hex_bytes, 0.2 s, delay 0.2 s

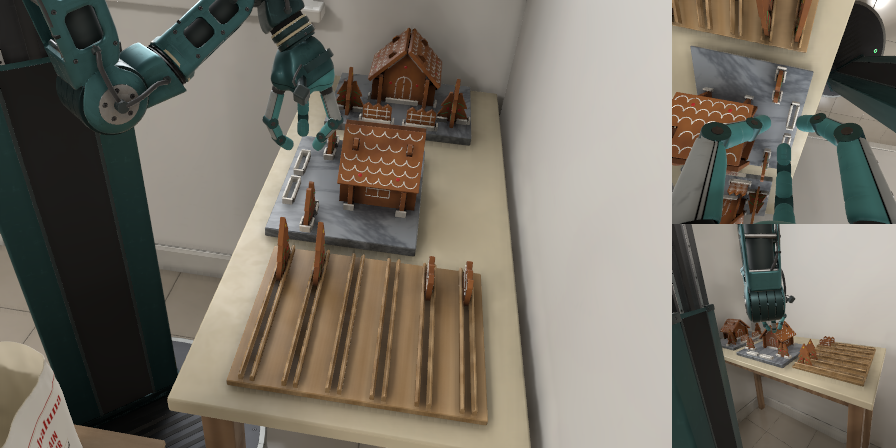R -29 499 850, 2 100 2, -88 1 47, 36, tips 0 -27 152, 22 13 152, -23 13 153. Base. Camera 658, 3 62 78, 100 -5 0

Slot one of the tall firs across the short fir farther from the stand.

9C966085B77C7FDB05C1F800800800800800800800800800800800800
